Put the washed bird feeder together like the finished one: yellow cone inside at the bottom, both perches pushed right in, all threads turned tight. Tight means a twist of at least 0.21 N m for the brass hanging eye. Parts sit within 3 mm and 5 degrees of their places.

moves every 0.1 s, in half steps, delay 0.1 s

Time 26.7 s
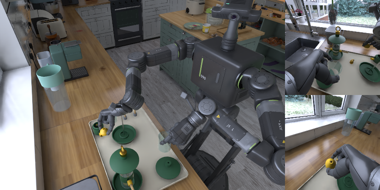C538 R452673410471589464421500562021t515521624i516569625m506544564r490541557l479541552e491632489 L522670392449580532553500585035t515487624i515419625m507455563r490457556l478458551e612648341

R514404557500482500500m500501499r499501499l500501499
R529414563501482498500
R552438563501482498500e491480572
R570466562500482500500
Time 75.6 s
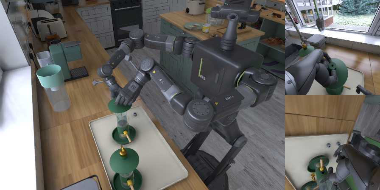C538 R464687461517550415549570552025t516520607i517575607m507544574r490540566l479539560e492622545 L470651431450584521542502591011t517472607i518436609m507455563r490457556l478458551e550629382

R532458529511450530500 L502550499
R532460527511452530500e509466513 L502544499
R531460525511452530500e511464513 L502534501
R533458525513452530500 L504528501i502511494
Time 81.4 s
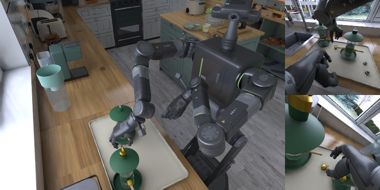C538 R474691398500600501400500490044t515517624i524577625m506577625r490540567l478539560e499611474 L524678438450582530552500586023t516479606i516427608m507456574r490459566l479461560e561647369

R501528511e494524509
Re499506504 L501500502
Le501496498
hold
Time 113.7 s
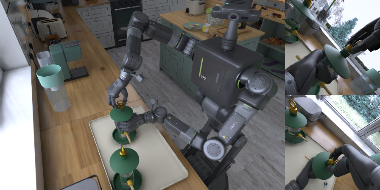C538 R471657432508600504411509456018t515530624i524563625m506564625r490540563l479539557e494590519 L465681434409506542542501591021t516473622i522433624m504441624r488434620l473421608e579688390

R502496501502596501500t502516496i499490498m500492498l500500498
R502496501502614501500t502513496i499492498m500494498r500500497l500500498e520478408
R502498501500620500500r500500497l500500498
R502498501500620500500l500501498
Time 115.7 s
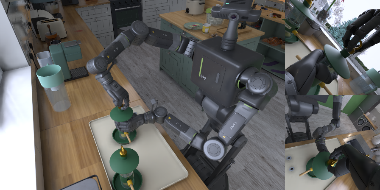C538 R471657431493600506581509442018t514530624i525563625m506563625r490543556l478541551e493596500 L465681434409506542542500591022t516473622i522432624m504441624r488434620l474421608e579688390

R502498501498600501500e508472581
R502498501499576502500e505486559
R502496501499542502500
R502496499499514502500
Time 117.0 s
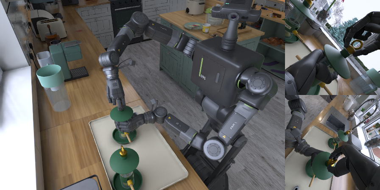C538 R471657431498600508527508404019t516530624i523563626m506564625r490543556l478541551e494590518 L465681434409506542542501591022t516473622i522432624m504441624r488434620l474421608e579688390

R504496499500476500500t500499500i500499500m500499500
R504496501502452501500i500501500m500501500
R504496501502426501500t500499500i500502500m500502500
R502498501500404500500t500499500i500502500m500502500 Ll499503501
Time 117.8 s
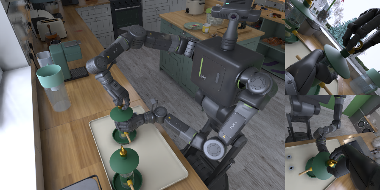C538 R471656431492600503593508463027t516526624i524567626m506568626r490543556l478541551e491603500 L465681434409506542542501591022t516473622i522432624m504441624r488434620l473421609e579688390

R504498501502388501500r500499503l501498505
R504498501502390501500i500500499r500498507l500499504e539490421
R501498502501396502500r500500504e542464437
R499496502501396502500m501500500r500500504l500500502
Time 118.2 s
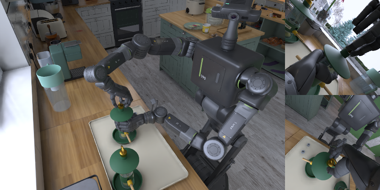C538 R471657431493600496590508543030t515524624i524569626m506570626r490541560l478540555e497605481 L465681434409506542542501591022t516473622i522432624m504441624r488434620l473421609e579688390

R499498502500390500500r500500502e525462482
R499498502500386500500r500500502
R499498502500386500500r500500502l501500502
R499498502500386500500r500500502
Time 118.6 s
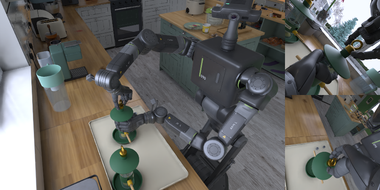C538 R471656431497600491533509594030t515524624i524569625m507570626r490541564l478540557e503596477 L465681434409506542542501591022t516473622i522432624m504441624r488434620l473421609e579688390

R500498500500384500500 Ll500502500
R502498501500384500500r500499501l500500501
R502498501500386500500l500499501e484476568
R500498500500386500500
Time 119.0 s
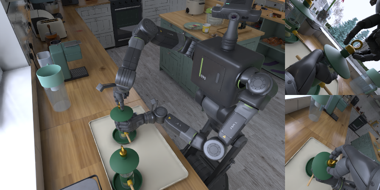C538 R471656431504600492453509588030t515524624i524569625m507570626r490541566l479540559e502587486 L465681434409506542542501591022t516473622i522432624m504441624r488434620l473421609e579688390

R500498500500386500500
R502498499500386500500
R502498499498386499500
R502498499498388499500
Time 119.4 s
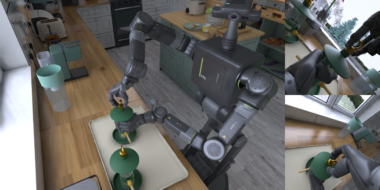C538 R471656431509600498403509524030t515524624i524569625m507570626r490540566l478539559e498585503 L465681434409506542542501591022t516473622i522432624m504441624r488434620l473421609e579688390

R502498501500388500500e483526587
R502498501500400500500
R500498500500420500500
R501500498500452500500
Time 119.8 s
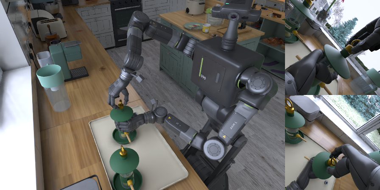C538 R471656432508600505415509448030t515524624i524569625m507570626r490540566l478539559e494590520 L465681434409506542542501591022t516473622i522432624m504441624r488434620l473421609e579688390

R501500498498480501500
hold
hold
hold
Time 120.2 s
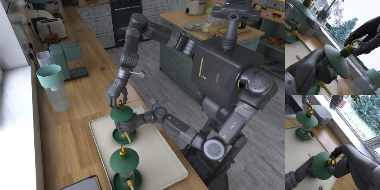C538 R471656431506600505428508431030t515524624i524569625m507570626r490540566l478539559e493593524 L465681434409506542542501591022t516473622i522432624m504441624r488434620l473421609e579688390

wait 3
R502500501
hold
hold
R502498499
hold
Rt500504500i500497500m500495499
R502498499502504499500t500505500i500496500m500494499
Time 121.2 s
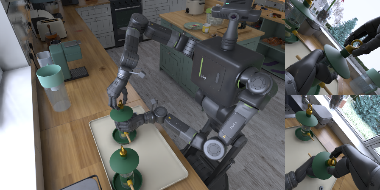C538 R471657432506600505428508431030t515524624i524569625m507570626r490540566l478539559e493593524 L465681434409506542542501591022t516473622i522432624m504441624r488434620l473421609e579688390

R503498497502508501500t500505500m500494500
R503498497500510500500t500504500i500496500m500495500
R502498499500510500500t500499500i500496500m499500500
R502498499500512500500i500498500m500501500
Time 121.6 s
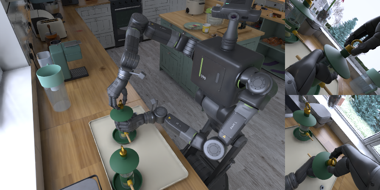C538 R471657431507600506425509435022t515528625i524565625m507564626r490540566l478539559e493593523 L465681434409506542542501591022t516473622i522432624m504441624r488434620l473421609e579688390

R502498499500516500500t501507498m500496498r500500499
R502498501500526500500t502515496i499496498m500492497r500500497l501501498e507482483
R502498501500540500500t502514497m500493498
R502498499500560500500t502514496i499495498m499493498r500500497l501501497
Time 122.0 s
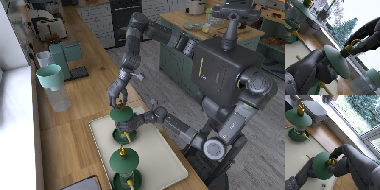C538 R471657431508600505417509445020t514529624i524564625m507564625r490540565l479539559e494591521 L465681434409506542542501591022t516473622i522432624m504441624r488434620l473421609e579688390

R502498499500578500500t502514496r500500497
R502498501502598501500t502515496i499494499m499492497l501500498
R502498501502616501500t502516495i499493498m500491497r500500497l500500498e521480406
R502498501500620500500t502518495i499492498l500500498
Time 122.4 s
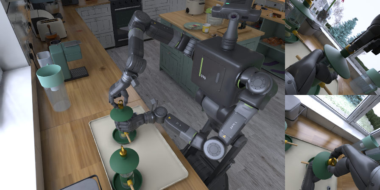C538 R471657432509600500401509496019t515530624i524564625m506563625r490540562l479540556e496586509 L465681434409506542542501591022t516473622i522432624m504441624r488434620l473421609e579688390

R502498501500624500500t502518494m500491496r500500497l500500498
R502498501500622500500t503519494i499492498m499490496r500501497l500501498
R502498501502622501500l500501498
R502498501500622500500r500501498l500501498e512536431
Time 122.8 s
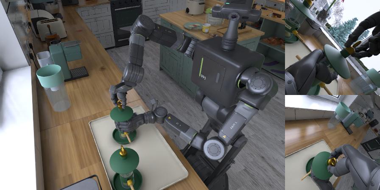C538 R471657431506600493433509574019t514530624i524564625m506563625r490540559l479540553e500587491 L465681434409506542542501591022t516473622i522432624m504441624r488434620l473421609e579688390

R504498501500620500500r500501499
R504498501500622500500
R502498501500622500500
R502498501500622500500t502519494i498491497r499501499l500501499e499536481
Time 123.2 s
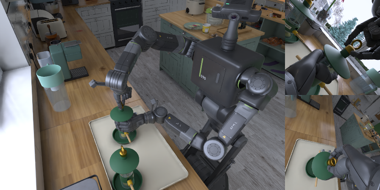C538 R471657431499600492515508599018t515530624i524564625m506563625r490541557l478541551e502596478 L465681434409506542542501591022t516473622i522432624m504441624r488434620l473421609e579688390

R502498501500622500500
R502498501499622502500
R502498501498620501500
R502498501498622499500
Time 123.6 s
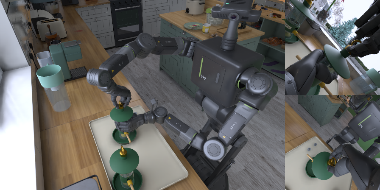C538 R471657431492600496586509551018t515530624i524564625m505563625r490542556l478542551e500602478 L465681434409506542542501591022t516473622i522432624m504441624r488434620l473421609e579688390

R502498501500622500500
R502498501500622500500
R502498501500624500500
R502498501499622502500e496464611
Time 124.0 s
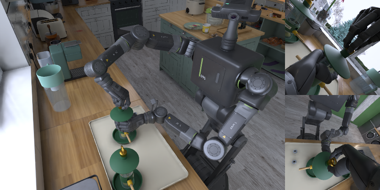C538 R471657431492600504594509467018t515530624i524564625m505562625r489542556l478542551e494598496 L465681434409506542542501591022t516473622i522432624m504441624r488434620l473421609e579688390

R502498499499614502500
R502498499498598501500e507474574
R502498499498570501500e505490553
R502498499499536502500
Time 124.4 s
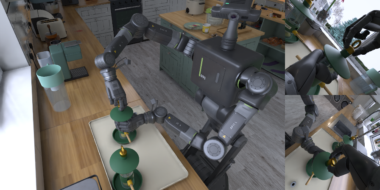C538 R471657431497600508540509409018t514530624i523564625m505563625r489542556l478542551e494591515 L465681434409506542542501591021t516473622i522432624m504441624r488434620l473421609e579688390

hold
hold
R502498499500490500500t502517495i499492498m500492497r500501500
R502498499500476500500t501508498i499497499m500496499
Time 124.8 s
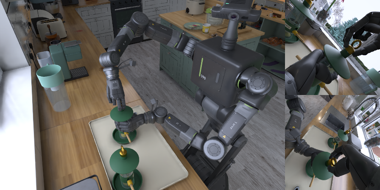C538 R471657431498600508525509404018t514530624i523564625m505562625r489542556l478542551e494590518 L465681434409506542542501591021t516473622i522432624m504441624r488434620l473421609e579688390

R504498499500450500500t499500500i500501500m500501500r500499500
R504498499500426500500t499499500r500499500
R504498499502404501500t499498500i500501500m500502500
R504498499502392501500t499498500i500502500m500502500
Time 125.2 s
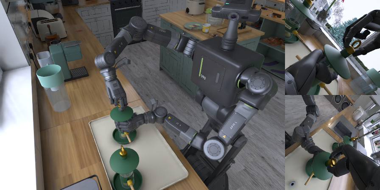C538 R471657431495600507556508417021t515528625i523566625m505564625r490542556l478542551e491597514 L465681434409506542542501591021t516473622i522432624m504441624r488434620l473421609e579688390

R504498499500386500500t500497500i500503500m500504500
R504498501500386500500t500497500
R503498503502382501500i500501500m500503500l500500501
R503498503502384501500r500499504l500499501
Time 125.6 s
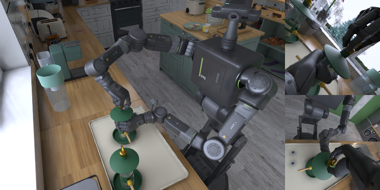C538 R471657431492600501598509482028t515525625i524568625m505567625r490542556l478542551e492604495 L465681434409506542542501591021t516473622i522432624m504441624r488434620l473421609e579688390

R502496501502394501500m501501500l501498505e537492423
R502496501501400502500r500499507l501498506e540466436
R499496502501398502500i500501500l501499504e539458454
R501498504502392501500r500500504
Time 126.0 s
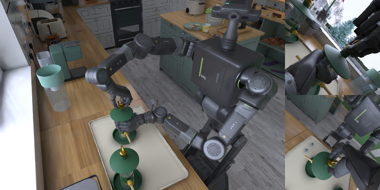C538 R472657431493600495582509556029t515524625i523569625m506569625r490541561l478540555e499603478 L465681434409506542542501591022t516473622i522432624m504441624r488434620l473421609e579688390

R499498502500386500500l500500502
R499498502500384500500r500500502
R499498502500384500500r500500502
R499496502500384500500l501500501e503448542
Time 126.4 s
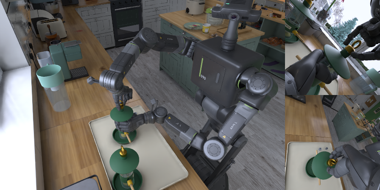C538 R471657431499600491517509598030t515524625i524569625m506569625r490540565l478540558e503595478 L465681434409506542542501591022t516473622i522432624m504441624r488434620l473421609e579688390

R500496500500388500500
R502498501500386500500e486472567
R502500499500386500500l500499501
R500498500500386500500
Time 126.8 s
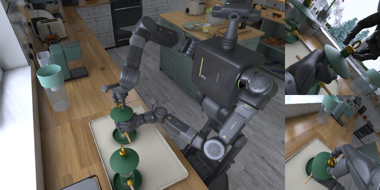C538 R471657431506600493438509578030t515524625i524569625m506569625r490540566l479540559e502586489 L465681434409506542542501591022t516473622i522432624m504441624r488434620l473421609e579688390

R501498498500386500500
R502498499500386500500
R502498501500398500500
R502498501500420500500
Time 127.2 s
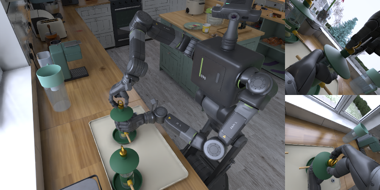C538 R471657431509600500401509506030t515524625i524569625m506569625r490540566l478539560e497585506 L465681434409506542542501591022t516473622i522432624m504441624r488434620l473421609e579688390

R502498501500450500500
R502498499498478499500
hold
hold
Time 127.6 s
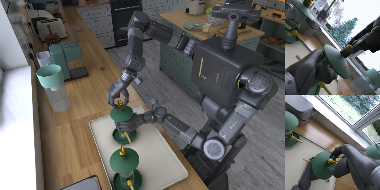C538 R471656431508600503406509466030t515524625i524569625m506569625r490540566l478539560e495588516 L465681434409506542542501591021t516473622i522432624m504441624r488434620l473421609e579688390

Rt500501500m500499500
R500498500500502500500t500506500i500496500m500495500
R500498500500504500500
R502498501502506501500t500506500i500496500m500495500
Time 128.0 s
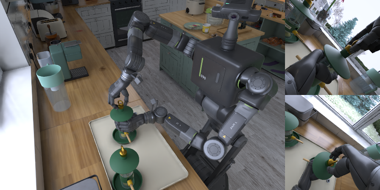C538 R471656431508600502406509467025t515527625i524568625m506566625r490540566l478539560e495589516 L465681434409506542542501591021t516473622i522432624m504441624r488434620l473421609e579688390

R502498501502506501500t501500500i500495500m500495500
R502498501500508500500m500499499
R502500501500510500500t500503499i500500499m500498499
R502500501500518500500t501514497i499497499m500495498r500500499l500500499
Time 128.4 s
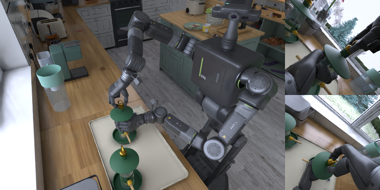C538 R471656431508600502404509472022t515527625i524564626m506564626r490540566l478539560e495588515 L465681434409506542542501591021t516473622i522432624m504441624r488434620l473421609e579688390

R502498499500532500500t502522493i499493497m500490496r500500497l501500497
R502498501500552500500i499492498
R500498500500572500500t502519494m499490496r500500497l501501497e513484441
R500498500500594500500r500500497l501501497
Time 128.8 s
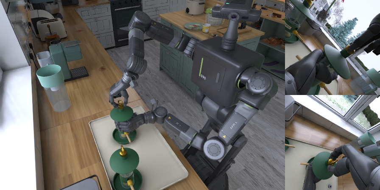C538 R471657432509600500400509500019t515530624i524564625m507564625r490540563l479539557e496587510 L465681434409506542542501591021t516473622i522432624m504441624r488434620l473421609e579688390

R502498501502610501500
R502498501502616501500t503522493i499492498m499489496r500500497l500500498
R502498501500618500500t503524491i498491497m500488495r500500497l500500498
R501498502500620500500t503519494i499493498m500490496l500500498
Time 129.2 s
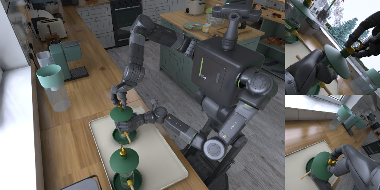C538 R471657431506600494429509570019t514530624i524563625m506564625r490540560l479540554e499587494 L465681434409506542542501591022t516473622i522432624m504441624r488434620l473421609e579688390

R503498503500618500500t503521493i498492498m500489496r500501497l500501498e511536437 Li499515496m500510496l501502500
R504498501500616500500t503524492i499491497m499488495
R504498501500616500500t503526490i498490496m499487494
R502498501500616500500r500501499l500501499e499542471
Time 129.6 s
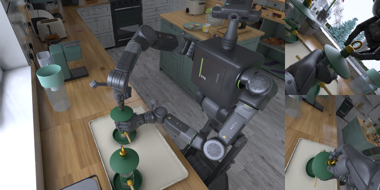C538 R471657431499600491507509599018t515530624i524563625m506564625r490541557l478541552e502594480 L465681434409506542542501591021t516473622i522433624m504441624r488434620l474421608e579689390

R502498501500618500500t503523492i498491497m499488495e501530480
R504498501500618500500t503520493i499493498m499490496r500501499l500501499
R504498501498616501500t502518494r499501499
R502498501498616501500
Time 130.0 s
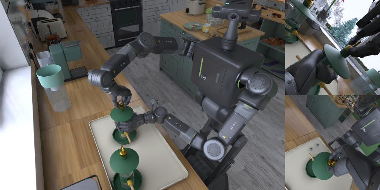C538 R471657431493600495579508560018t515530624i524563625m506564625r490542556l478542551e501601476 L465681434409506542542501591021t516473622i522433624m504441624r488434620l474421608e579688390

R502498501500618500500t502521493i499492498m500489496
R502498501500618500500t503519494i499494498m500490496r500501500
R502498499500616500500t505521493i498493498m500489496
R502498499498618499500t507523492i498492498m500487495
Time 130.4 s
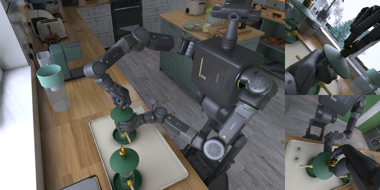C538 R471657431491600502598509481018t511531624i524562624m506564625r490543556l478542551e495600490 L465681434409506542542501591021t516473622i522433624m504441624r488434620l474421608e579688390

R501498498498618501500t509526490i498491497m500486494e492470608
R501496498499618502500
R501496498500614500500
R501496498500600500500t511525491i497491497e520456557
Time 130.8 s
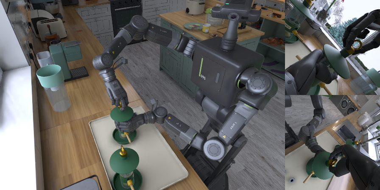C538 R471657432496600508551509414017t510531624i525562624m507565625r490543556l478542551e493593511 L465681434409506542542501591021t516473622i522433624m504441624r488434620l474421608e579688390

R501496498499574502500e512476540
R499496498498542501500t514525491m499484493
R496496499499516502500
Rt515526490
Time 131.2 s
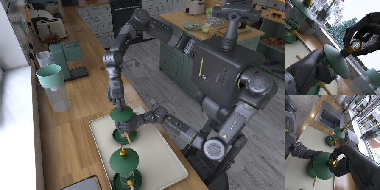C538 R472657432500600508510508401017t509531624i524561624m507566626r490543556l478542551e496587520 L465681434410506542542501591021t516473622i522433624m504441624r488434620l474421608e579688390

Ll499502500
hold
R498496499501494502500t508513497i498496499m499491497
R498496499502480501500t499500500i500499500m500499500
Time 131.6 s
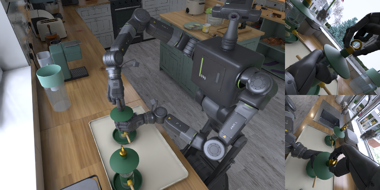C538 R472657432500600508510508401017t510531624i524561624m507566626r490543556l478542551e496586520 L465681434410506542542501591021t516473622i522433624m504441624r488434620l473421608e579688390

R499496498500466500500t499499500i500501500m500501500
R499498498500456500500t499499500i500501500m500502500
R498498499499452502500t500499500i500502500m500502500
R500498500498446499500t500498500i500502500m500503500
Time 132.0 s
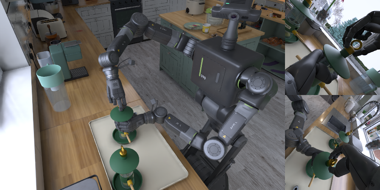C538 R471657432497600508534508406022t510529624i525563625m507567626r490543556l478542551e493592519 L465681434409506542542501591021t516473622i522433624m504441624r488434620l473421608e579688390

R502500499497444497500t502495500i499505500m500504500r500498503l500499503
R502500499495444497500t503496500i499506500m500502500r500497504
R502500501495450495500t504497500i499505500m500500499r500498506l501498506
R502500501493460494500t503499500i499501500l501499503
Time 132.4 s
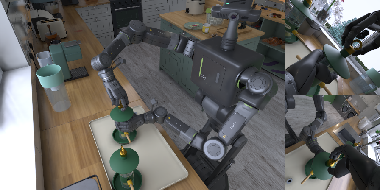C538 R471657431497600503568504427030t512525624i524569625m507571626r490541559l478541553e491599513 L465681434409506542542501591021t516473622i522433624m504441624r488434620l473421608e579688390

R502500499493474494500t502500500l500500502
Rr500500502l501499503
R502498501t501500500r500500502
Rr500500502l501499503
